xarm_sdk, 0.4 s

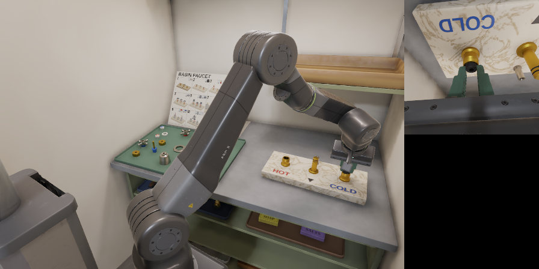R 643 -312 77, 43 3 -90, -8 100 0, 17. Camera -201 -345 609, 70 53 -47, 58 -81 -6
arm.set_servo_cartesian([642.9, -312.2, 77.0, -179.8, 25.9, -175.1])
arm.set_gripper_position(130)

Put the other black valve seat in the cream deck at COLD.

arm.set_servo_cartesian([642.5, -312.4, 77.0, -179.8, 25.8, -175.1])
arm.set_gripper_position(208)
